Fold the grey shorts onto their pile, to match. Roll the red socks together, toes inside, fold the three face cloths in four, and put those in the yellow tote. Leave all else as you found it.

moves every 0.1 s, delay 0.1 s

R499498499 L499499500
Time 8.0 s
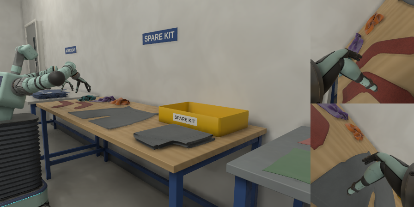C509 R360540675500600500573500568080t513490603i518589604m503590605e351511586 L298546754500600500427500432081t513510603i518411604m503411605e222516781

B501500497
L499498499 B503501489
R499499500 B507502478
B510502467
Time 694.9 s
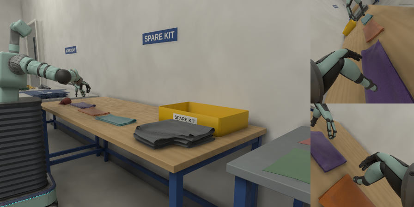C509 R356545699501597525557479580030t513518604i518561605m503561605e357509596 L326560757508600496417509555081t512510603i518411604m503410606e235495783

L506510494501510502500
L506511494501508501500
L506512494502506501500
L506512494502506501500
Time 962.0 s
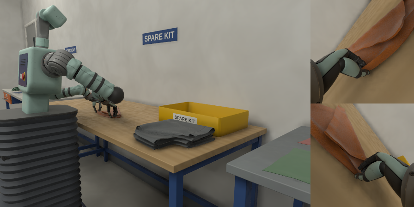C509 R424578627502600502570496572008t513528605i518550606m503548607e446532545 L386578675504600502415504448005t513472605i519454607m503453606e291545662

Ri500492499 Lt499497499m500507499
Ri500492498 Lt500487496i499509497m500505498
Rt501515495i499490496m501495498 Lt502474490i498518492m501510495
Rt502527489i498483492m501491496 Lt504463481i497524487m501513492
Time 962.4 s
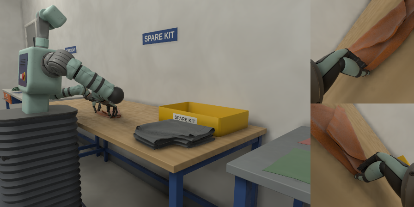C509 R424578627502600503570497572008t513527605i518546606m503548606e445532544 L386578674504600502415504448003t513472606i518458606m503456606e291545662

Rt504535482i498478488m501488494 Lt504461480i496525486
hold
hold
hold
Rm500490495
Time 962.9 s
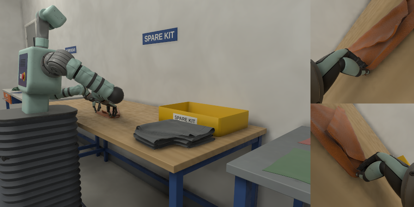C509 R424578627502600503570497572000t513533604i518546606m504545604e445532545 L386578674503600501415504448000t514470606i519458606m506458605e291545662

Ri498477488
R501499498
R501497498 L500497500
R501494498i498477488 L500493500500499500500
R501489499501501499500 L500489500501499500500
R500486499 L500486499501499499500
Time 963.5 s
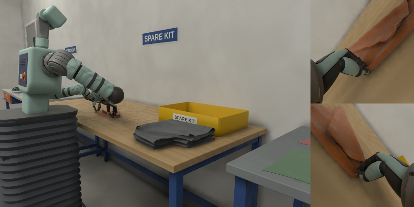C509 R424577627502600502570497572000t513533604i518546606m505545604e446532544 L386578675503600501415503447000t514470606i519458606m506458605e291545662

R500485499 L500485499501499499500
R500486499501500499500 L500485499
R500486499 L500486499501499499500
R500486499 L500486499
